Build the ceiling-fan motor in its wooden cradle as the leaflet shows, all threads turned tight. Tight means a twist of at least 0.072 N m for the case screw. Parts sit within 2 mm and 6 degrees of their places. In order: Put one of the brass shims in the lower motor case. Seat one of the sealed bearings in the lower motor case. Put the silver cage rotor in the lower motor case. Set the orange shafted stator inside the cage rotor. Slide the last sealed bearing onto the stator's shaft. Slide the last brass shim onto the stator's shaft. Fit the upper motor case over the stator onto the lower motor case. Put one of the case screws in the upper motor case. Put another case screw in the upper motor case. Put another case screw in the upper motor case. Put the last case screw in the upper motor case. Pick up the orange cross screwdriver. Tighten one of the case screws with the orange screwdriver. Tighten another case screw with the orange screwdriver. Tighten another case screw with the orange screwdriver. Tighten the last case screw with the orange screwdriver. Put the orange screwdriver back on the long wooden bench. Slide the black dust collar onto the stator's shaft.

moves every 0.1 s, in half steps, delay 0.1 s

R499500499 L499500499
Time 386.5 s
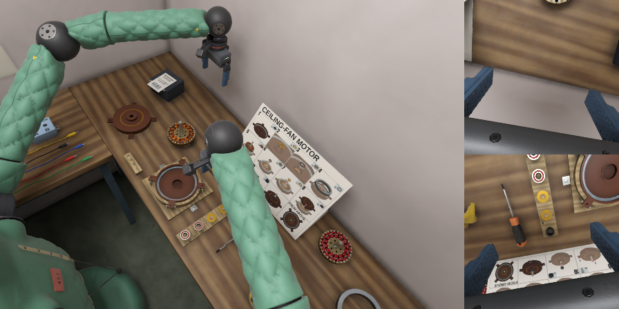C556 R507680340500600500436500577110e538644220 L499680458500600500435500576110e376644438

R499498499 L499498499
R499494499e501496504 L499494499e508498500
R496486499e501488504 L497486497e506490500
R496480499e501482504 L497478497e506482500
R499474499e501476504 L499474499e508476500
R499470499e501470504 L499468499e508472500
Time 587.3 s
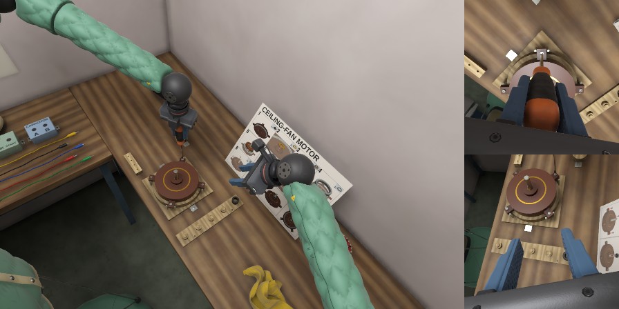C556 R520680349445575535552499585046e573645206 L473697396500600499600500498029e358600426

L499500496500394500500
L499500496500424500500
L499500496500466500500
L500498497
hold
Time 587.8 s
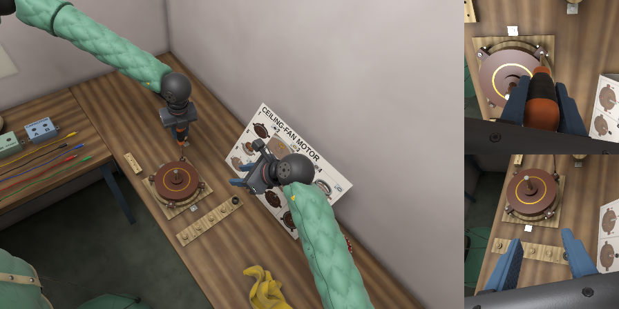C556 R520680349445575535552499585046e573645206 L473697396500600499591500541029e357602426

hold
L499506499
L499516499
Re500502503 L499514499500532500500e514498500
L500506497501576501500e516492501
L500504497503600500500
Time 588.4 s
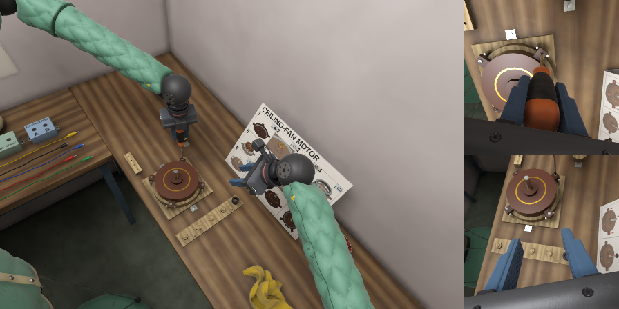C556 R520680349445575535552498585046e573645206 L473699396500600500600500505029e359601426

L499504499501606499500e508498500
L499504499500606500500
L499504499500608500500e514494500
L500504497500608500500
L500504497500610500500e510494501
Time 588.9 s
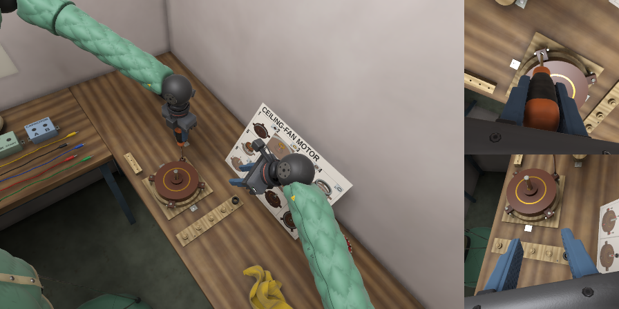C556 R520680349445575535552499585046e573645206 L473699396500600499566500425029e359600426

L500504497501608499500
L500504497501606499500e511498500
L500504497500608500500
L500504497500608500500e514496500
L499504496500606500500
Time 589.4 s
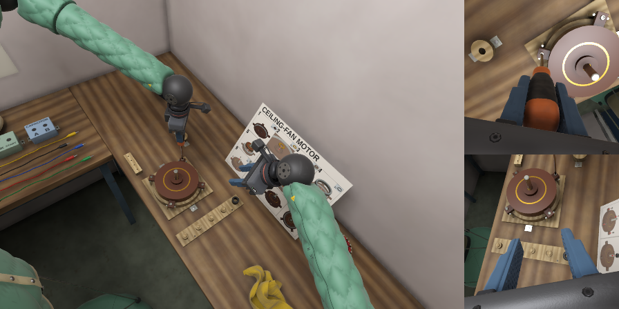C556 R520680349445575535552499585046e573645206 L473699396499600500472499404029e360598426

L499504496501608499500e511496500
L499504496500608500500
L500504497500608500500e507494501
L497504497500608500500
L497504497500606500500e508498500
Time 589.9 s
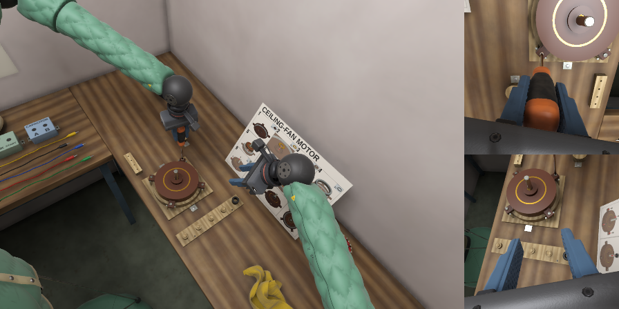C556 R520679349445575535552498585046e573644206 L473699396500600500404500473029e361596426

L497504497500606500500
L497504497500610500500e508494500
L497504497500608500500
L497504497500606500500e511494500
L497504497500606500500
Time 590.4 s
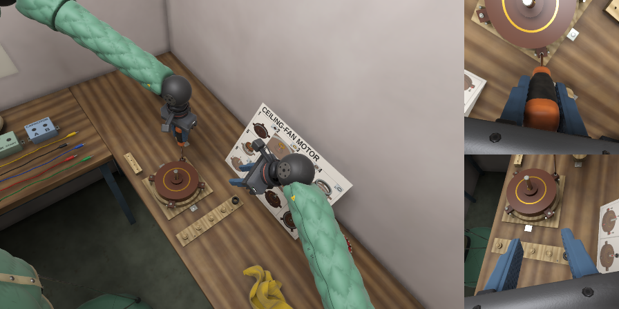C556 R520680349445575535552499585046e573645206 L473699396500600500426500567029e361595426

L499504499500606500500
L499498499500576500500e508496500
L497490497500516500500
L499484496501460501500
L500490497501418501500e508500500
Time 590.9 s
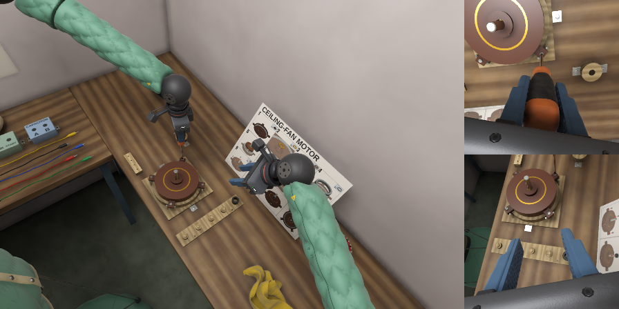C556 R520680349445575535552499585046e573645206 L473698396500600500457500590029e361594426

L501496496500396500500e504502501
L500498497500390500500
L500498497500390500500e508506500
L500502497501390499500
L501500499501392499500e508506500
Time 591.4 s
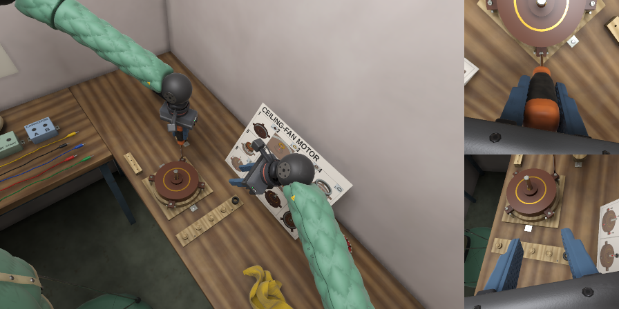C556 R520680349445576535552499585046e573645206 L473698396500600500401500513029e361595426

L501498499500390500500
L500498497500392500500e504504501
L499500499500390500500
L499500499500390500500e506508500
L499500499500392500500
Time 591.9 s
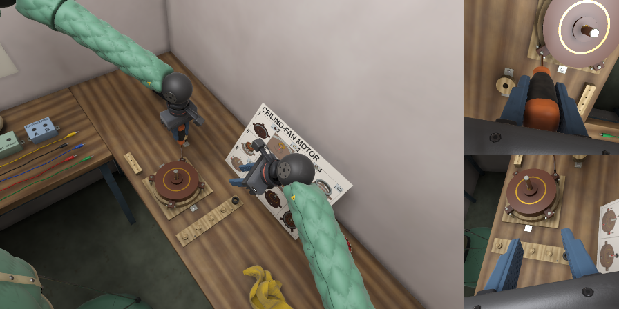C556 R520680349445575535552499585046e573645206 L473698396500600500438499421029e360596426

L500498497501392499500e506506500
L500498497501390499500
L499500499500390500500e508506500
L499500499500392500500
L500498497500392500500e508504500
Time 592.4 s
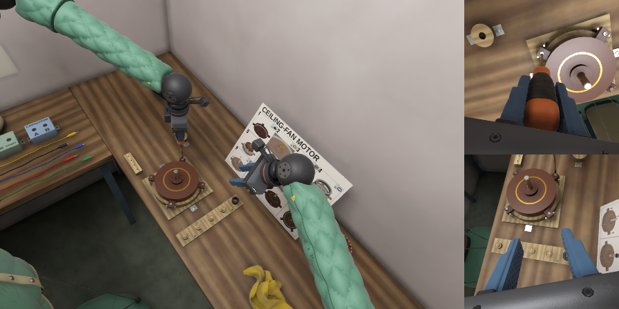C556 R520680349445575535552498585046e573645206 L473697396500600500534500406029e359598426

L497500497500390500500
L499498499500388500500e506506500
L499500499500390500500
L497500497500390500500e506506500
L497500497500394500500
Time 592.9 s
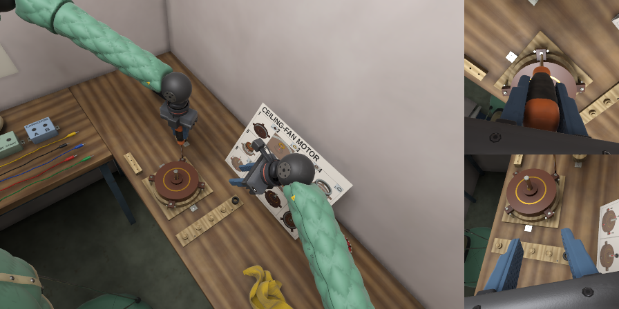C556 R520680349445575535552498585046e573645206 L473698396500600500598500482029e358599426

L499498496500394500500e508504500
L499500496500412500500
L500498497500454500500
hold
hold
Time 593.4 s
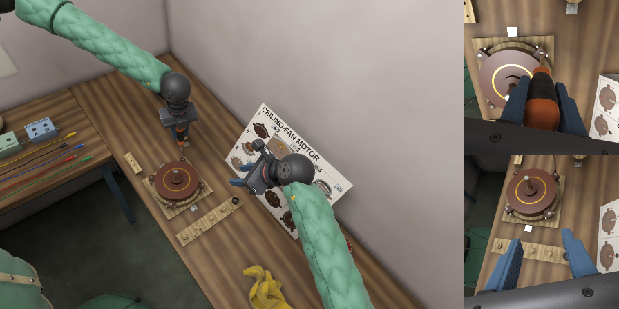C556 R520680349445575535552499585046e573645206 L473697396500600500591500541029e358600426

hold
L499510496
L499518496500506500500
L497514497500544500500
L499504499500584500500e514494500
L499504499500604500500
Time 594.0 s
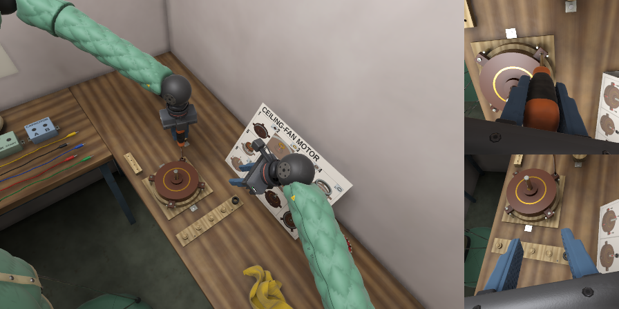C556 R520680349445575535552498585046e573645206 L473700396501600499598500520029e358600426

L500504497501608501500
L500504497503606500500e510494501
L500504497500608500500
L500504497500608500500e510494501
L500504497501610499500
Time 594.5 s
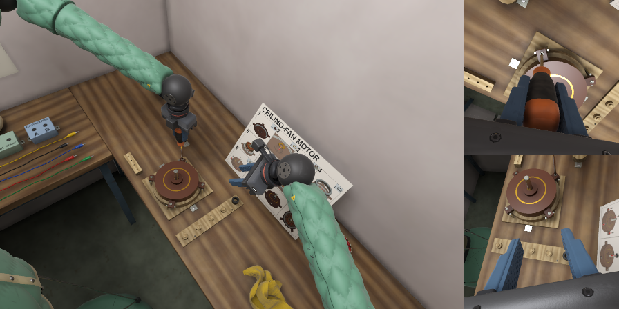C556 R520680349445575535552498585046e573645206 L473700396500600499570500428029e360599426

L500504497500610500500e510492501
Re499510504 L500504497500608500500
L499504496500608500500
L499504496500606500500e511494500
L499504496500608500500
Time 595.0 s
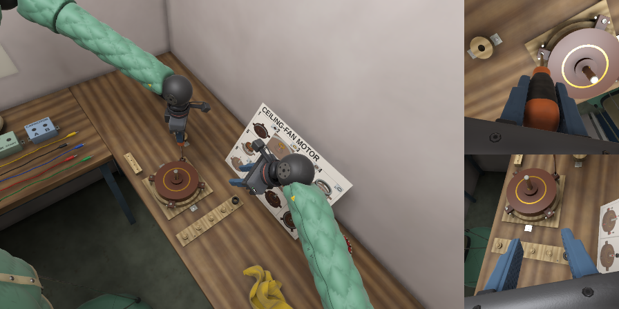C556 R520680349445575535552499585046e573645206 L473700396500600500476500403029e361597426

L499504496500610500500
L499504496500608500500e507496501
L499504496500610500500
L499504496500608500500e511496500
L499504496500608500500
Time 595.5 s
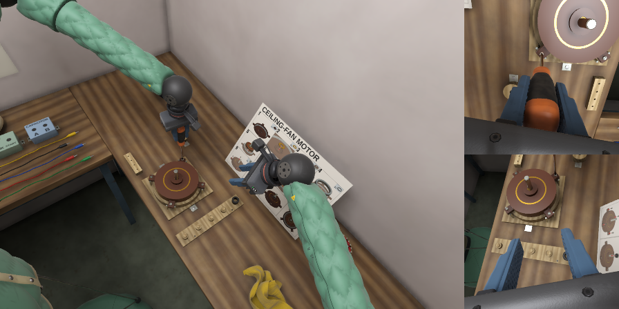C556 R520680349445575535552499585046e573645206 L473700396500600500405500469029e362595426

L497504497500606500500e508492500
L497504497499606501500
L497504497500606500500
L497504497500608500500e508498500
L497504497500608500500
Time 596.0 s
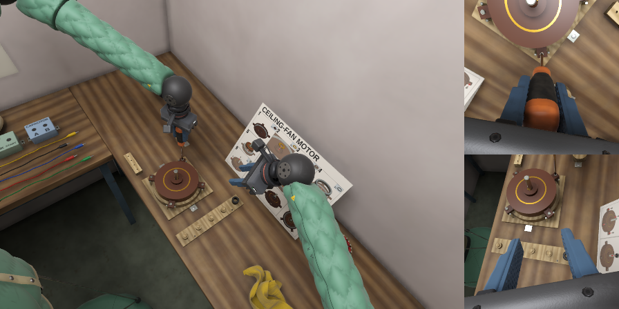C556 R520680349445575535552499585046e573645206 L473700396500600500423500563029e362594426

L497504497500606500500e508494500
L497496497
L500488497499498501500
L500486497499444501500
L500492497500410500500e508500500
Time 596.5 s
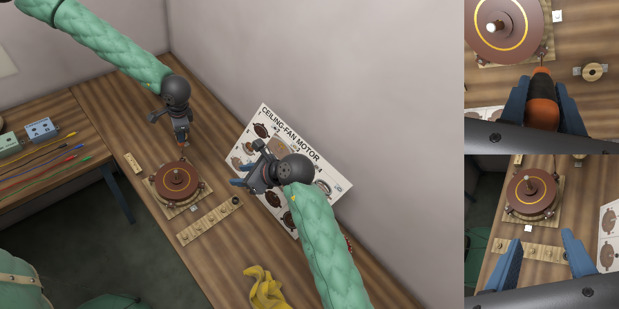C556 R520680349445575535552499585046e573645206 L473698396500600500451500587029e361593426

L499498496500396500500e508504500
L500498497500392500500
L500500497500390500500e508508500
L501498499500390500500
L501498499500394500500e504504501
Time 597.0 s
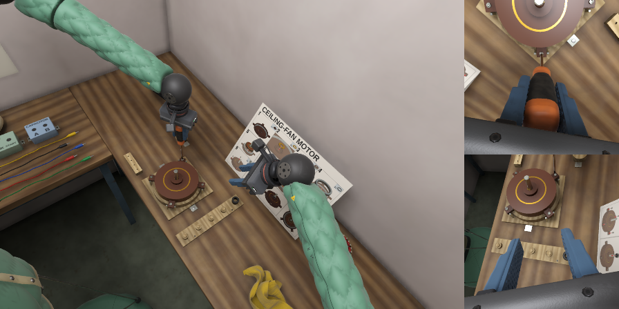C556 R520680349445576535552499585046e573645206 L473698396500600500401500516029e361594426

L499500499500392500500
L500500497500392500500e508506500
L500500497500392500500
L501498499501390501500e507502501
L499500499501392501500
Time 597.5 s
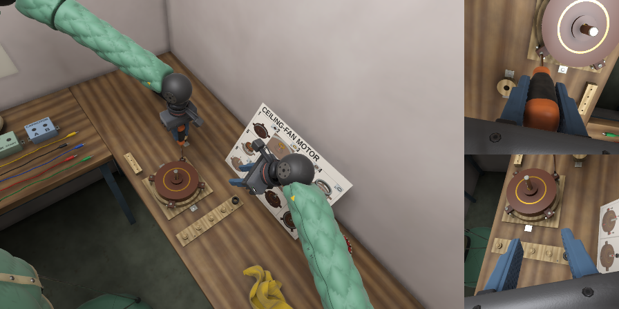C556 R520680349445575535552499585046e573645206 L473698396500600499435500424029e361595426

L497500497500392500500
L497500497501392499500e503506500
L499498499501390499500
L500498497500392500500e508504500
L499500499500392500500
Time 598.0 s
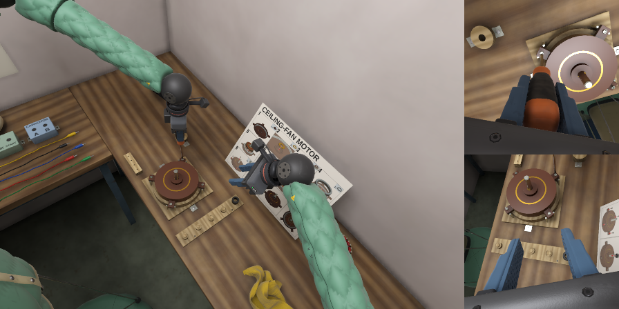C556 R520680349445575535552499585046e573645206 L473698396500600500531500405029e360597426

L499500499500392500500e508506500
L497500497500392500500
L499498496500392500500e508506500
L499500496500392500500
L500498497500390500500e508506500
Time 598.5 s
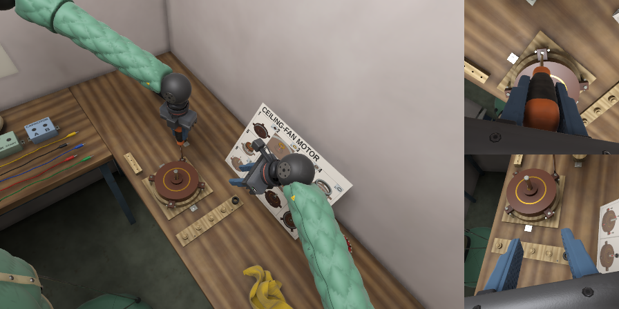C556 R520680349445575535552499585046e573645206 L473698396500600500599500488029e359598426

L497500497500394500500
L497500497500424500500
L497500497500466500500
hold
hold
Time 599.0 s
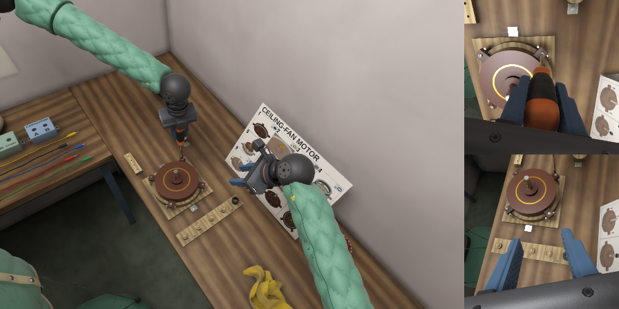C556 R520680349445575535552499585046e573645206 L473698396500600500591500542029e358600426

L501508499
L501516499500508500500e520502500
L500512497500546500500e513496501
L500504497500586500500e514498500
L500504497501604499500
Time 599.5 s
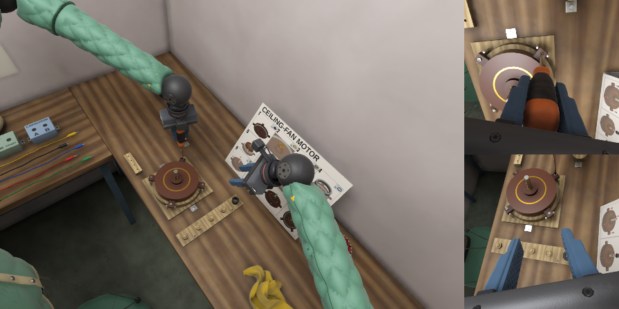C556 R520679349445575535552499585046e573645206 L473700396500600499598500520029e359599426

L500502497501608499500e511498500
L500502497500608500500
L501502499500608500500e517494500
L500502497500606500500
L500502497501608499500e511494500
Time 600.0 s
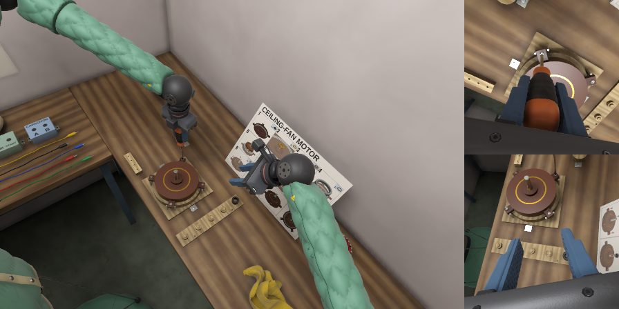C556 R520680349445575535552499585046e573645206 L473700396499600499569500428029e361598426

L500502497501608499500
L500504497500608500500
L500504497500606500500e507494501
L500504497499608499500
L500502497499608499500e508496500
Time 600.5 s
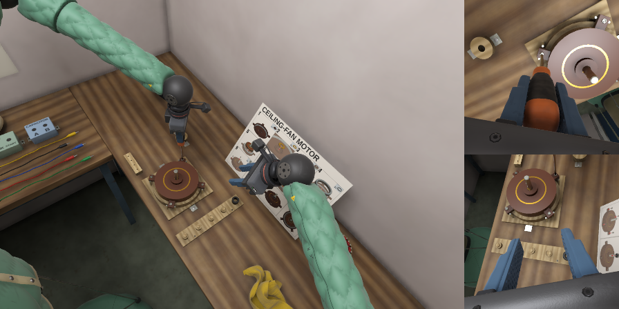C556 R520680349445575535552499585046e573645206 L473700396499600500475500403029e362596426

L499502496500608497500
L499504496501610499500e508496500
L499504496500608500500
L500502497500608500500e511496500
L499502496499608499500
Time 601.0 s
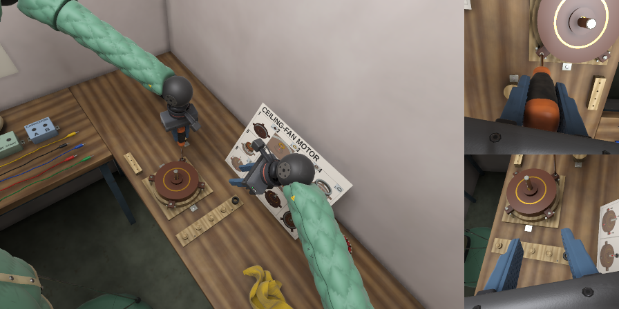C556 R520680349445575535552498585046e573645206 L473700396499600500405499470029e362594426

L499502496499606499500e506496500
L497504497499608499500
L499502496500608500500e508498500
L499502496500608500500e511494500
L497502497500608500500
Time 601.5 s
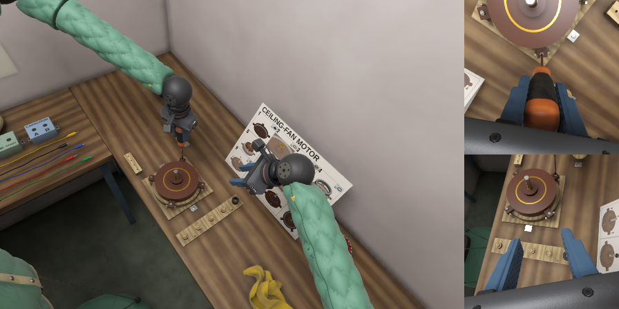C556 R520680349445576535552498585046e573645206 L473700396500600500424499565029e363593426

L497502497499604499500e506496500
L497496497
L500486497500496500500
L500484497500446500500
L500492497500414500500e506502500
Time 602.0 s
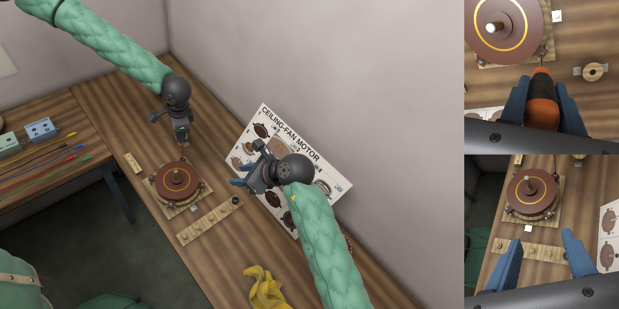C556 R520680349445575535552499585046e573645206 L473698396500600500460500592029e362592426

L499498496500398500500e508502500
L500498497500394500500
L500500497500394500500e508506500
L501500499500394500500
L501498499500394500500
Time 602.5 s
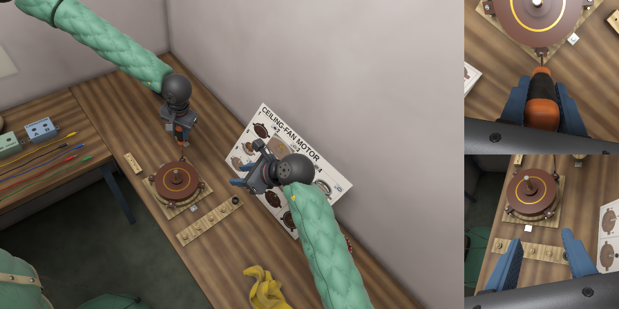C556 R520680349445576535552498585046e573645206 L473698396500600500402500521029e362593426

L500498497500394500500e504502501
L499500499500394500500
L499500499500396500500
L499500499500396500500e506506500
L500498497501394499500
